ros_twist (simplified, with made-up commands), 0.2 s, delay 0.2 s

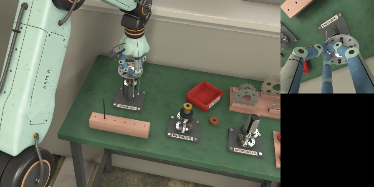R 401 -305 160, 0 0 -100, 99 13 0, 1, tips 0 -9 146, 7 4 147, -7 4 146. Camera -463 -165 872, 72 -14 -68, -15 -99 4

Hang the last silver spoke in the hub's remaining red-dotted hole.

twist: {linear: {x: 0.000, y: 0.000, z: 0.000}, angular: {x: 0.00, y: 0.00, z: 0.00}}
gripper: {position: 0.017}
thumb: {thumb_x: 0.000, thumb_y: -0.020, thumb_z: 0.000}
index: {index_x: 0.020, index_y: 0.012, index_z: 0.000}
middle: {middle_x: -0.017, middle_y: 0.010, middle_z: 0.000}
